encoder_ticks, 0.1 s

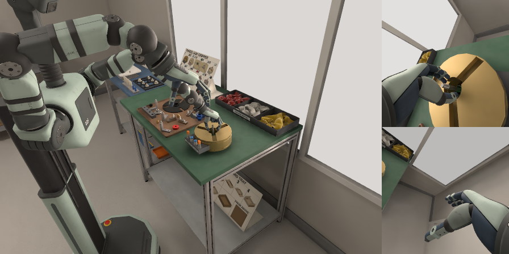R joints 168 24 26 92 45 -36 -29, 525 -250 458, 0 0 -100, 100 0 0, 81, tips 13 -10 103, 18 89 104, 3 89 105, -11 90 102. L joints 117 -6 0 81 -1 1 4, 642 160 88, 0 0 -100, -100 4 0, 34, tips 13 -16 104, 20 -63 105, 5 -62 105, -8 -34 55. Torso joints 797. Base. Camera 515 -851 762, 1 84 -54, 100 -6 -7
3963,2322,2344,3094,2557,1643,1717,81,13,-10,103,18,89,104,3,89,105,-11,90,102,3378,1983,2043,2967,2039,2062,2096,34,13,-16,104,20,-63,105,5,-62,105,-8,-34,55,797,0,0,2048

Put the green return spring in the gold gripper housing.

3964,2323,2344,3095,2557,1643,1717,81,13,-10,103,18,89,104,3,89,105,-11,90,102,3396,1983,2044,2977,2038,2053,2096,36,13,-15,104,20,-63,106,5,-62,105,-8,-34,55,797,0,0,2048
